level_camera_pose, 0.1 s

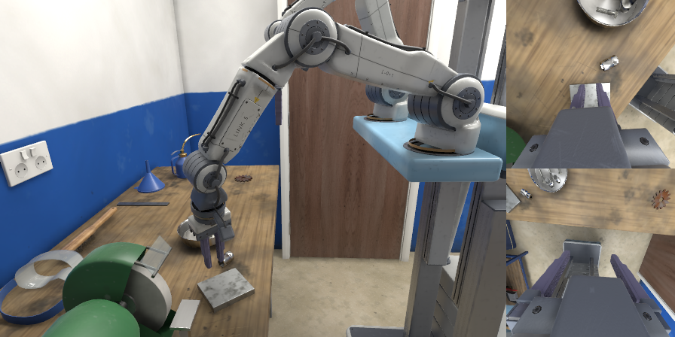R 73 158 943, 0 100 0, 10 0 99, 80. L -109 416 591, -4 97 25, 82 -11 56, 21. Camera 1379, -2 32 95, 100 5 0
R518540486500600500510500599080 L473604398496597525582489556021

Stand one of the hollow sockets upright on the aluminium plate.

L473603400500595531592488538022
